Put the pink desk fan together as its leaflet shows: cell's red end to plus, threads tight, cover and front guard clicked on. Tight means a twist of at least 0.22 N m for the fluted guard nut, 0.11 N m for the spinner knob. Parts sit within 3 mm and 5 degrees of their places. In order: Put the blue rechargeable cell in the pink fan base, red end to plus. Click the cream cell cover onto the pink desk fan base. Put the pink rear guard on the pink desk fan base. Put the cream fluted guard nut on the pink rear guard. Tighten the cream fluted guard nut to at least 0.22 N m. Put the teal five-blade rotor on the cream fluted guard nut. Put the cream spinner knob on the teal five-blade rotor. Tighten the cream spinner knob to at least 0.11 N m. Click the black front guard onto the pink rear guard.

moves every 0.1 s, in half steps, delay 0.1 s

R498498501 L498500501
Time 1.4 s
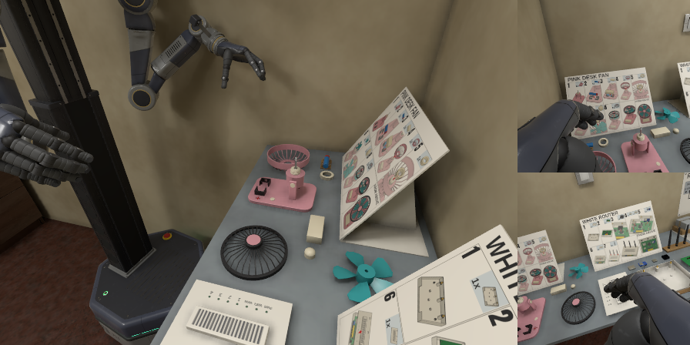C532 R421548348550568553569505428096t515488623i521606624m504606625r487607622l472604602e357568390 L484550459512578439405526515096t515512623i521394624m504394625r487393622l472396602e395567489

Lm500502500
Li498500500m500519499r500511501l500502501
Li496500500m500544485r500542494l502524507
Li495500500m502554462r502563467l506554496
Lm502539457r503549448l507560468
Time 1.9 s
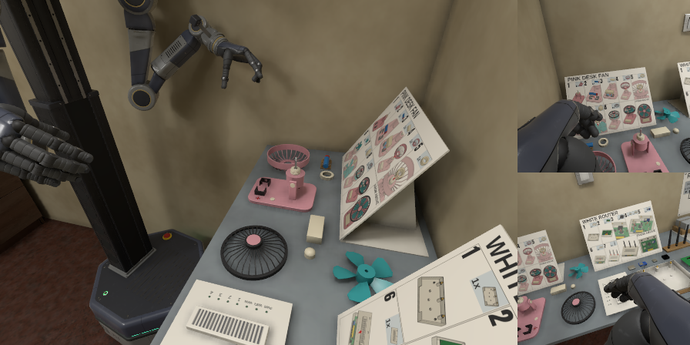C532 R421548348550568553569505428096t515488623i521606624m504606625r487607622l472604602e357568390 L484550459512578439405526515080t515512623i517394624m504440608r488439612l474425609e395567489

Li498500500m502516470l505537455
Ll501510466
Lm500501494
Lm500500496r500500498l500498495
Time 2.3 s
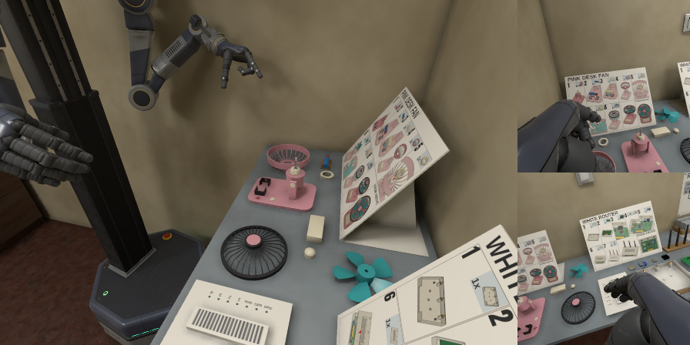C532 R421548348550568553569505428096t515488623i521606624m504606625r487607622l472604602e357568390 L484550459512578439405526515072t515512623i515395624m506456577r490460570l478462563e395567489

Rm500498500 Lm500500497r500499496l501499497
Ri498500500m500481499r500489501l500498501
Ri496500500m500456485r500458494l502476507 Lr500500498l500500499
Ri495500500m502446462r502437467l506446496
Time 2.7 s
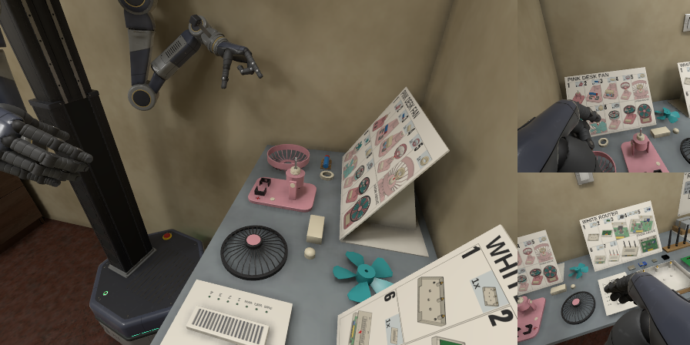C532 R421548348550568553569505428091t515488623i519605624m504582622r487588622l472597606e357568390 L484550459512578439405526515072t515512623i515394624m506456574r490460567l479461560e395567489

Rm502460457r503451448l507440468
Ri498500500m502484470l505463455
Rl501490466
Rm500499494
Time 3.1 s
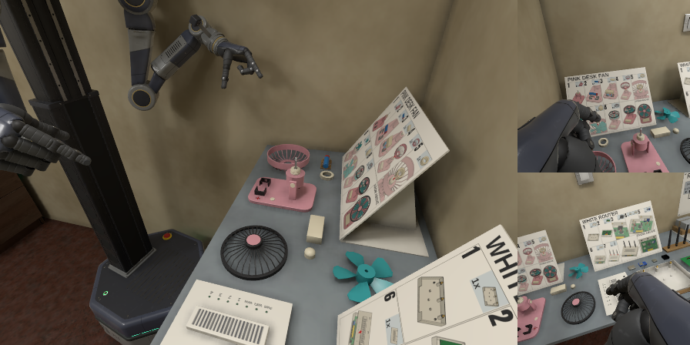C532 R421548348550568553569505428072t515488623i515605624m506544579r490540571l479538566e357568390 L484550459512578439405526515072t515512623i515394624m506456574r490460567l479461560e395567489

Rm500500496r500500498l500502495
Rr500501496l501501497 L500500500
L503506493499500503500
Rr500500498l500500499 L507514484500502507500
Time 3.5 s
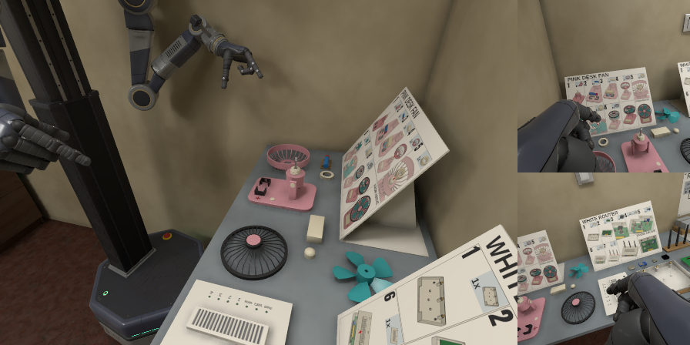C532 R421548348550568553569505428072t515488623i515606624m506544575r490540567l479539560e357568390 L485550458511578439405526515072t515512623i515394624m506456574r490460567l479461560e395567489

Rr500500499 L513524471500502512500
L516534454500502514500
L516540443501502516500
L515544434503504517500
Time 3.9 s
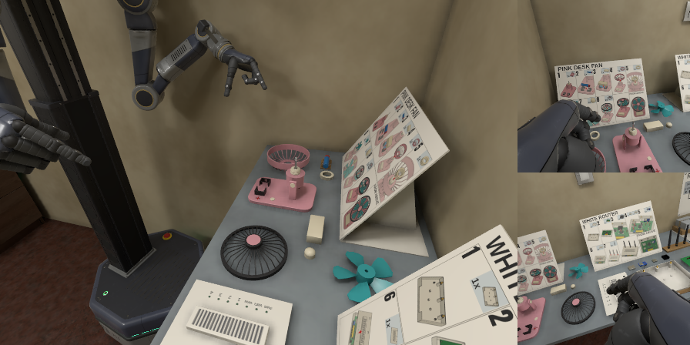C532 R421548348550568553569505428072t515488623i515606624m506544575r490540566l479539560e357568390 L488558448502579439403515517072t515512623i515394624m506456574r490460567l479461560e400568491

L510546425505504516500
L505542421506504513500
L499538423506504510500
L495532428505502508500e522500491
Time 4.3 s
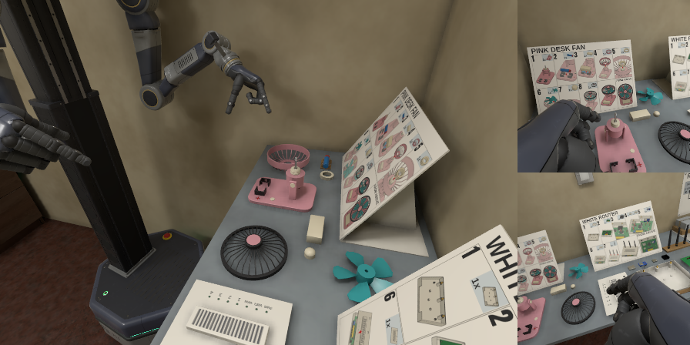C532 R421548348550568553569505428072t515488623i515606624m506544575r490540566l479539560e357568390 L489568431491582443402504521072t515512623i515394624m506456574r490460567l479461560e407568492

L492526439506502506500
L489522445
L493512469501502502500
L497502492
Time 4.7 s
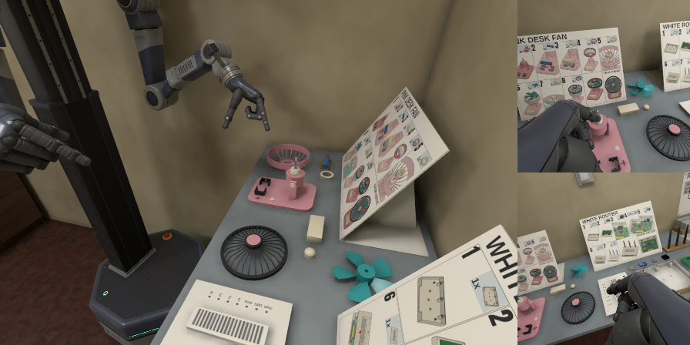C532 R421548348550568553569505428072t515488623i515606624m506544575r490540566l479539560e357568390 L488572421487583446403500522072t515512623i515394624m506456574r490460567l479461560e410568490

L497500499500500500500
hold
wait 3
L498498504
hold
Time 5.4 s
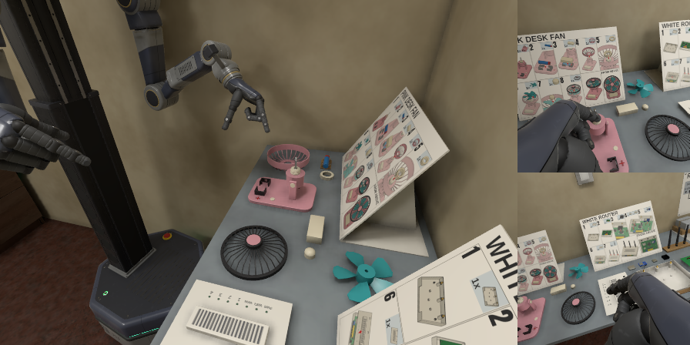C532 R421548348550568553569505428072t515488623i515606624m506544575r490540566l479539560e357568390 L488572420487583446403500522072t515512623i515394624m506456574r490460567l479461560e410568490

L497498502
hold
L498498501
hold
R499500503
R501500502
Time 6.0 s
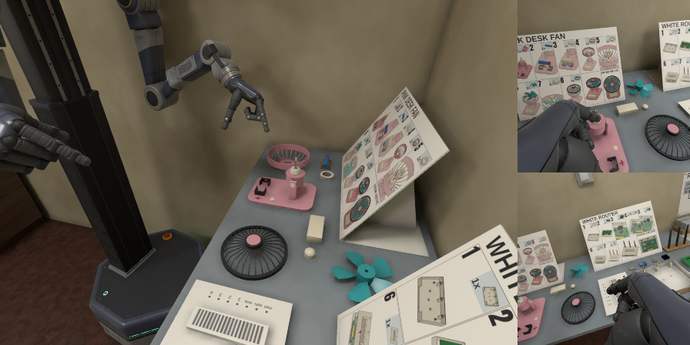C532 R421548348550568553569505428072t515488623i515606624m506544575r490540566l479539560e357568390 L487572421487583446403500522072t515512623i515394624m506456574r490460567l479461560e410568490

R507502500499504498500
R514504496501506497500
R520506497501508497500e510502513
R523510495501512497500e513502520
